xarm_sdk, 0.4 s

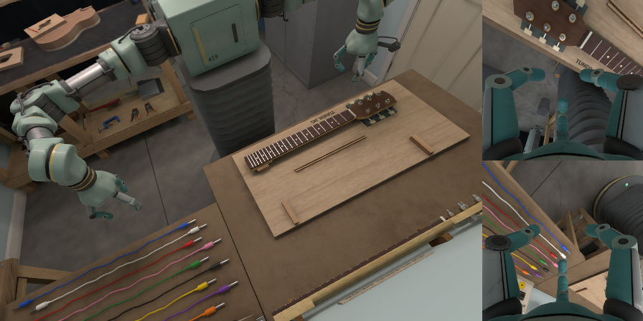R 420 -483 165, 0 0 -100, -36 93 0, 80, tips 0 -48 147, 42 24 147, -42 24 147. L 339 365 174, 0 0 -100, 87 -50 0, 60, tips 0 38 140, 33 -19 140, -33 -19 139. Base. Camera 825 -177 739, -53 9 -84, 41 90 -16
right.set_servo_cartesian([420.3, -483.0, 164.6, -179.9, 0.2, -158.9])
right.set_gripper_position(478)
right.move_thumb(0.0, -47.8, 146.5)
right.move_index(41.6, 23.9, 146.7)
right.move_middle(-41.8, 24.0, 146.8)
left.set_servo_cartesian([338.9, 364.8, 174.2, -179.9, 0.0, 60.0])
left.set_gripper_position(357)
left.move_thumb(0.0, 37.8, 139.6)
left.move_index(32.9, -18.8, 139.7)
left.move_middle(-33.0, -18.5, 139.4)
base.move(0.0, 0.0, 0.0)

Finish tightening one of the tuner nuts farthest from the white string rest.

finish()
